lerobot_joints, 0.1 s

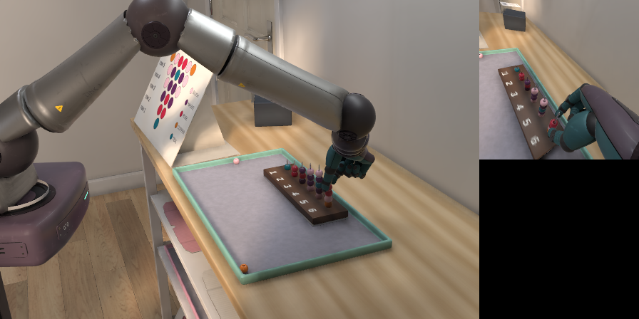R joints 5 57 13 65 37 59 -69, 632 169 84, -32 19 -93, 51 86 0, 12, tips 15 27 124, 15 63 125, 6 44 68, -10 42 61, -22 41 55. Torso joints 690. Camera 521 -921 598, -6 92 -39, 100 4 -5
{"j1.pos": 4.8, "j2.pos": 56.6, "j3.pos": 13.3, "j4.pos": 65.0, "j5.pos": 36.7, "j6.pos": 59.3, "j7.pos": -68.9, "grip.pos": 12, "thumb_x.pos": 15.2, "thumb_y.pos": 27.1, "thumb_z.pos": 124.3, "index_x.pos": 15.1, "index_y.pos": 63.4, "index_z.pos": 125.5, "middle_x.pos": 6.5, "middle_y.pos": 44.0, "middle_z.pos": 68.2, "ring_x.pos": -10.1, "ring_y.pos": 41.6, "ring_z.pos": 61.1, "little_x.pos": -21.9, "little_y.pos": 40.7, "little_z.pos": 55.4, "t1.pos": 690.2}

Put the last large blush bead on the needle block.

{"j1.pos": 4.3, "j2.pos": 54.1, "j3.pos": 12.5, "j4.pos": 64.5, "j5.pos": 36.8, "j6.pos": 61.5, "j7.pos": -67.0, "grip.pos": 13, "thumb_x.pos": 15.3, "thumb_y.pos": 27.3, "thumb_z.pos": 124.5, "index_x.pos": 15.1, "index_y.pos": 66.3, "index_z.pos": 125.5, "middle_x.pos": 6.5, "middle_y.pos": 43.1, "middle_z.pos": 71.6, "ring_x.pos": -10.1, "ring_y.pos": 39.6, "ring_z.pos": 63.6, "little_x.pos": -21.8, "little_y.pos": 40.8, "little_z.pos": 56.9, "t1.pos": 689.9}
